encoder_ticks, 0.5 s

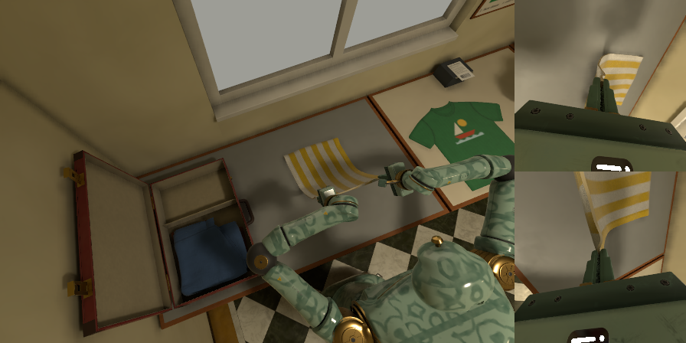R joints 129 42 -89 124 -131 109 -43, 528 -144 183, 44 1 -90, 90 1 44, 3. L joints 123 35 -83 121 119 -116 33, 537 113 180, 45 0 -89, 89 0 45, 3. Torso joints 142. Base. Camera 324 379 1110, 41 -8 -91, -34 -94 -7
3514,2522,1041,3464,557,3292,1556,3,3445,2447,1102,3422,3399,727,2425,3,142,0,0,2048

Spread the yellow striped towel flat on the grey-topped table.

3454,2535,1034,3544,582,3299,1619,0,3408,2457,1072,3495,3433,748,2483,0,143,0,0,2048
